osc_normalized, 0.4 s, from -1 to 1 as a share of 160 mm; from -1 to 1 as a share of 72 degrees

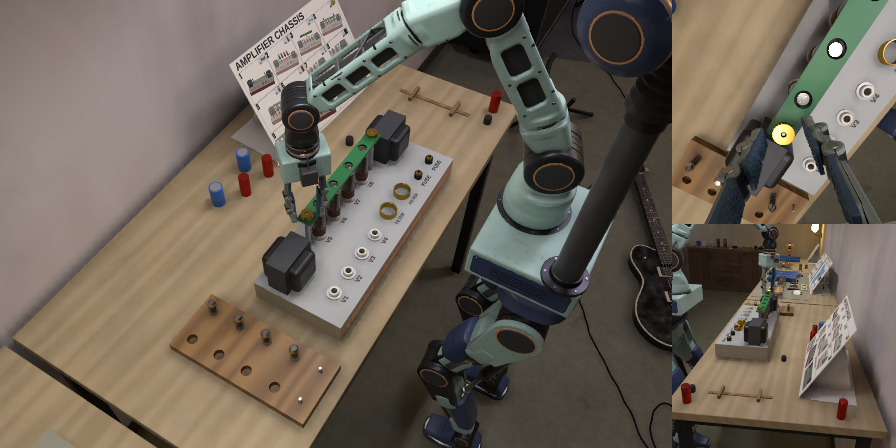R 433 235 1028, 0 0 -100, -68 -73 0, 46. Base. Camera -54 912 2040, 32 -52 -79, -85 -52 0

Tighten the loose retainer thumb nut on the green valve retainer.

[0.000, -0.001, 0.002, 0.000, 0.010, 0.651, 0.34, 0.000, 0.000, 0.000]
